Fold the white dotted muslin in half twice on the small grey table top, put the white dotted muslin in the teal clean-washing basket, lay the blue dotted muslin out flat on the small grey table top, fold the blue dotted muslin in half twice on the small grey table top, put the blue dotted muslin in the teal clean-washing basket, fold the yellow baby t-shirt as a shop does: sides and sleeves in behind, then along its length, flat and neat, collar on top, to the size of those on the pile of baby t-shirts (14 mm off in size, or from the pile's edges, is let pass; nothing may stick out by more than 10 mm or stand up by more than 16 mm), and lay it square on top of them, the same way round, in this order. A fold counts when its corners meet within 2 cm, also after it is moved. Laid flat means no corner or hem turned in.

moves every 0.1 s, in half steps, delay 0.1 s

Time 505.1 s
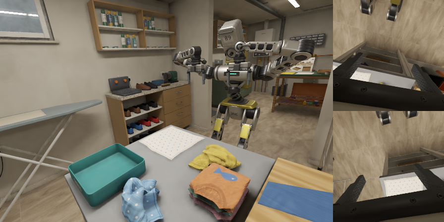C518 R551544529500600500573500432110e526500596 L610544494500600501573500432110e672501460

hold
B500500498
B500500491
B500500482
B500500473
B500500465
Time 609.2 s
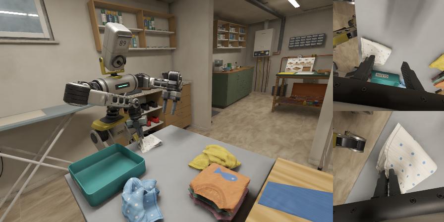C518 R457606452511599500599489500005e413525397 L498575464476594475572500431060e517548545

hold
hold
hold
R498504500
R498506500500500498500
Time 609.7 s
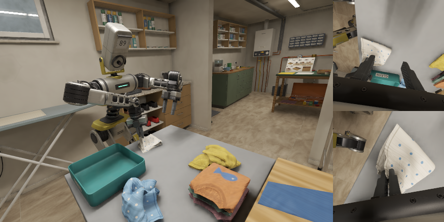C518 R457606452511599500599489500005e413525397 L498575464476594475572500431060e517548545

R496510500
R494512500500500498500e502500502
R494512500500500496500
R494510500
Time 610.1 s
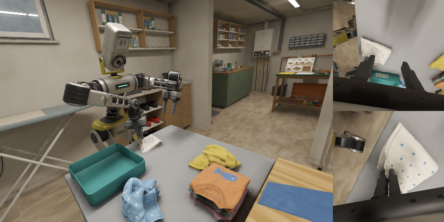C518 R456608453513599500599487500005e413525397 L498575464476594475572500431060e517548545

R494510498500500498500
R496508500500500498505
R494504500500500500500
R492502500500500502516
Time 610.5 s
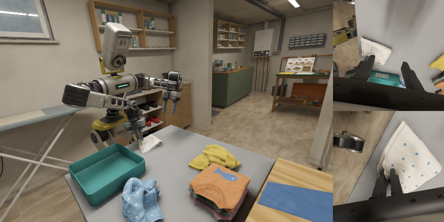C518 R455610452514599500599486500010e412526396 L498575464476594475572500431060e517548545

R488502501500500506500
R484502501500500508517
R482502499500500508500
R484500499500500506509
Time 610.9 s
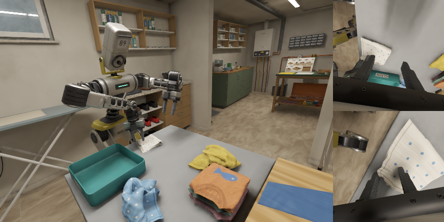C518 R452610452509600500600491500043e412526396 L498575464476594475572500431060e517548545

R486500501500500506500
R490502500
R496502500500500502500
R498500500
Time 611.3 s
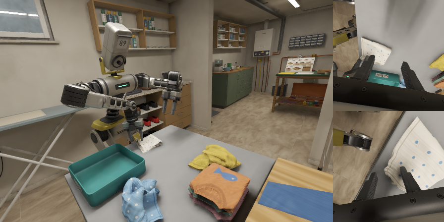C518 R450610453506600500600494500052e412526396 L498575464476594475572500431060e517548545

hold
hold
R500506500
R500512500
R500514500
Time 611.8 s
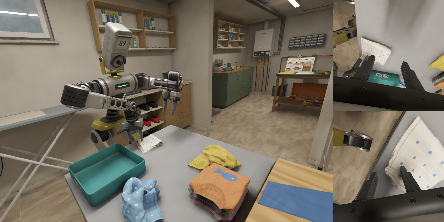C518 R449611453506600500600494500052e412527396 L498575464476594475572500431060e517548545

R500514500
R500514500
R500514500498500500496
R502508500
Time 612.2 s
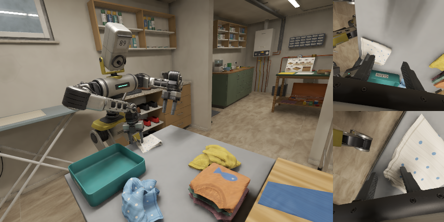C518 R449614453506600500600494500048e413529396 L498575464476594475572500431060e517548545

R504506500500500500494
R506506500
R506506500500500500496
R506506500500500498500
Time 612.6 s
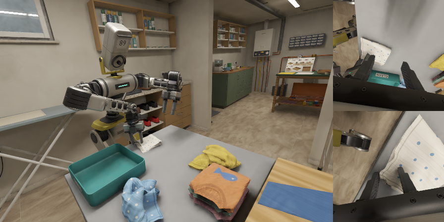C518 R451614453507600500600493500038e413529396 L498575464476594475572500431060e517548545

R506506498500500498495
R506506498
R506506498500500500492
R506506500500500498500
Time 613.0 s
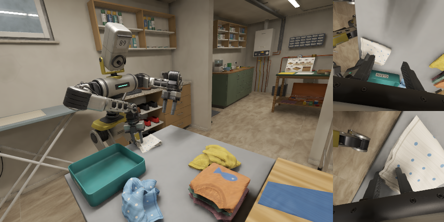C518 R452614453509600500600491500025e413529396 L498575465476594475572500431060e517548545

R504506500500502498497
R506506498500502498500
R506506498500500498495
R506506500500500496500
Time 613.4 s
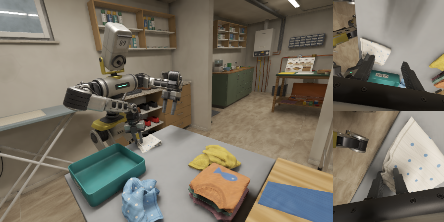C518 R453614453511599500599489500018e413529396 L498575465476594475572500431060e517548545

R504506500500500496495
R506506498500500496500
R504506498500500496496
R506506500
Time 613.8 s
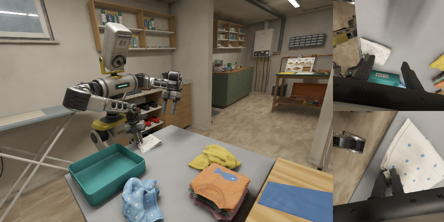C518 R454614452515599500599485500009e412530396 L498575465476594475572500431060e517548545

R504506500500500500497
R506506500
hold
R502506500
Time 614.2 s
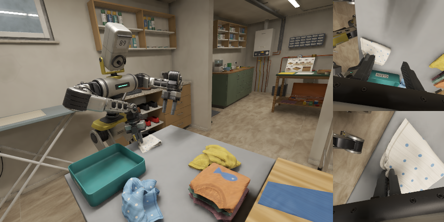C518 R455614452515599500599485500005e413530396 L498575464476594475572500431060e517548545

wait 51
R502502500
R504496500
R504490500
R504484500
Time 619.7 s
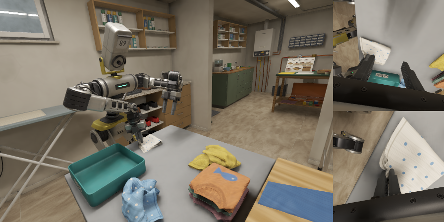C518 R456613452515599500599485500005e413529396 L498575464476594475572500431060e517548545

R504480500
R506480500
R506480500
R506480500
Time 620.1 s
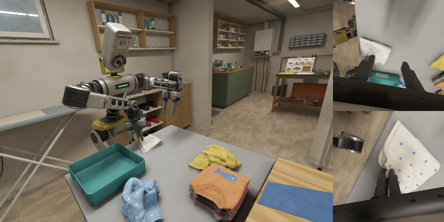C518 R457608452515599500599485500005e412527396 L498575464476594475572500431060e517548545

R504484500
R502490500
R500494500
hold
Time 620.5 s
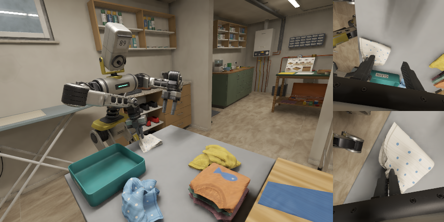C518 R457606452515599500599485500005e412525396 L498575464476594475572500431060e517548545

hold
hold
R508488500500500502500
R514476499500500504500
R520462499500500506500
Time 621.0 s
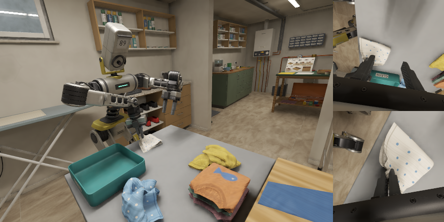C518 R458604452514599500599486500005e412524397 L498575464476594475572500431060e517548545

R524454497500500506500
R526446497500500506500
R524444499500500508500
R524442499498500510500
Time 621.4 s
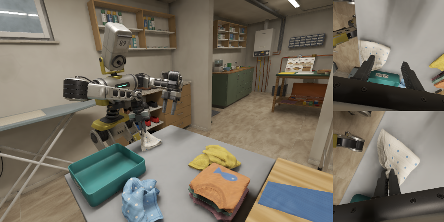C518 R464592452508600500600492500005e414518399 L498575464476594475572500431060e517548545

R524442499498500510500
R522442499500500510500
R520440497500500508500
R516440491500500506500e503470512
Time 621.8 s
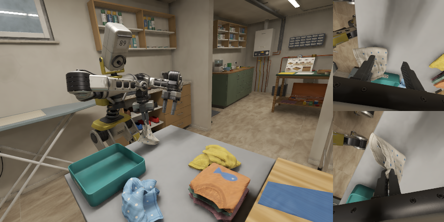C518 R468581451502600500600498500005e417513401 L498575464476594475572500431060e517548545

R513440487
R509442482
R503442476
R501444470
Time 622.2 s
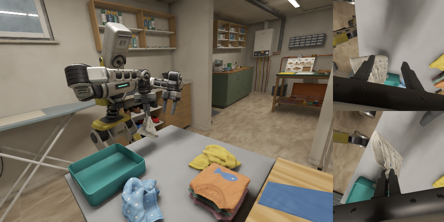C518 R470568448500600500600500500005e414508402 L498575464476594475572500431060e517548545

R498448464
R494456456
R492464450
R486474445500502500500
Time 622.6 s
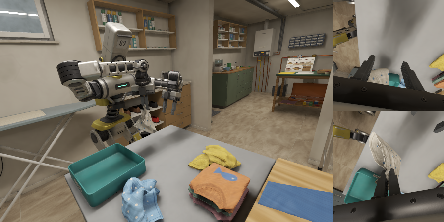C518 R469557440500600500600500500005e408506400 L498575464476594475572500431060e517548545

R479482443e459500486
R477488441498502500500e457502486
R477490441498502500500e457506486
R475492441500502500500
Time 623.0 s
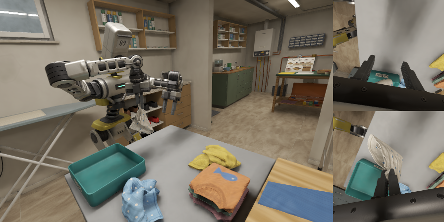C518 R465554428500600500600500499005e399507397 L498575464476594475572500431060e517548545

R473494441500502500500
R473496441500504500500
R473496441
R473498443
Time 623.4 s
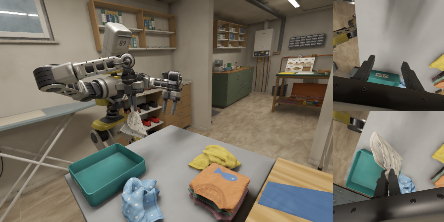C518 R459552415501600500600499496005e390510394 L498575464476594475572500431060e517548545

R471500443498502502500
R471504441498504502500
R471504441500504500500e464510496
R471506443e464508498
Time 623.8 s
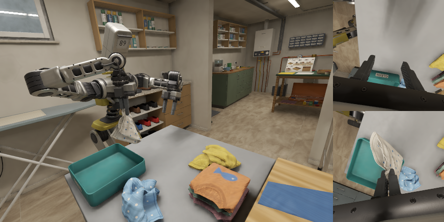C518 R453553402500600500600500495005e382513393 L498575464476594475572500431060e517548545

R472506445500502500500 L500500500
R474514449
R476524457498502500500
R481540475
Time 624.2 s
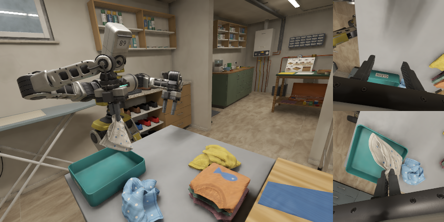C518 R446556390500600500600500493005e376516392 L498575464476594475572500431060e517548545

R488550491
R494546500
R496534502
R498518504
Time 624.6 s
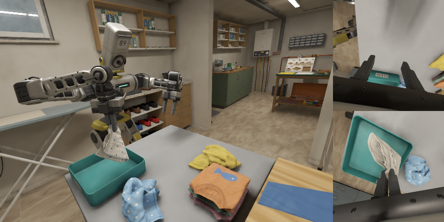C518 R445565389500600500600500493005e373520392 L498575464476594475572500431060e517548545

hold
R500500500
hold
hold
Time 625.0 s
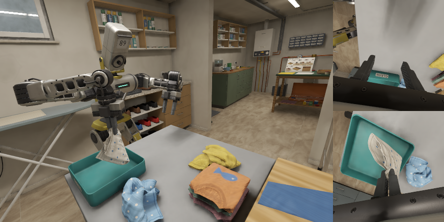C518 R444566389500600500600500493005e373520392 L498575464476594475572500431060e517548545

hold
hold
hold
hold
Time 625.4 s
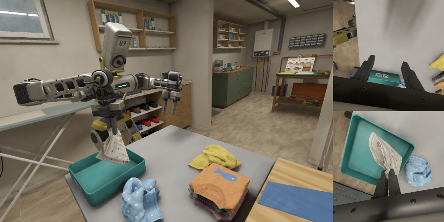C518 R444566389500600500600500493005e373520392 L498575464476594475572500431060e517548545

hold
R496508502
R492516504
R488524507
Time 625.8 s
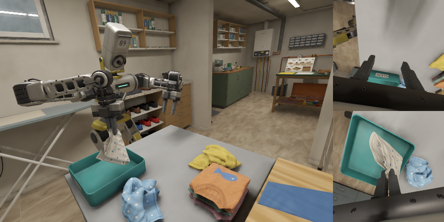C518 R443568390500600499600500493005e372521392 L498575464476594475572500431060e517548545

R488530507
R486534509
R486536509
R486536507
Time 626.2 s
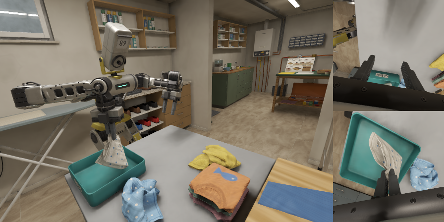C518 R441574391500600499600500493005e369524392 L498575464476594475572500431060e517548545

R486538505
R490536496500500492500
R491532488499500484500
R485528489499500486500
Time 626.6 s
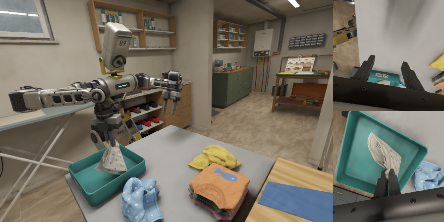C518 R439582391506600499600494493005e363528393 L498575464476594475572500431060e517548545

R478526495
R472524501
R468520503
R466520505
